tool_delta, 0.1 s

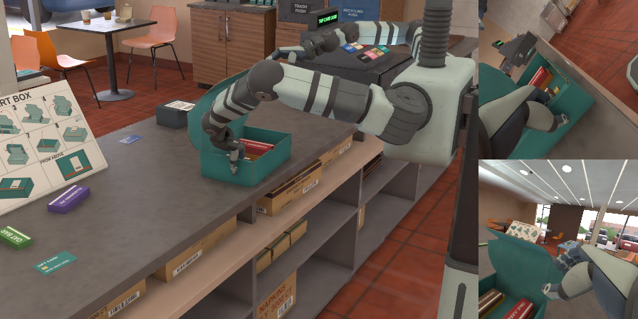R 109 444 1760, -53 69 -49, -84 -33 44, 37, tips 12 15 105, 18 64 105, 3 64 105, -10 65 102. L -19 670 1492, -2 100 1, -49 0 -87, 3, tips 13 -31 104, 17 -47 105, 4 -47 105, -10 -47 102. Base. Camera 1654, -1 39 92, 100 2 0

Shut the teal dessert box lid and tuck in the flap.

R452512503502522518501t500500500i501500500m500500500r499500500 L501500507500501500497t506462476i500522488m500510495r501508496 B500500500
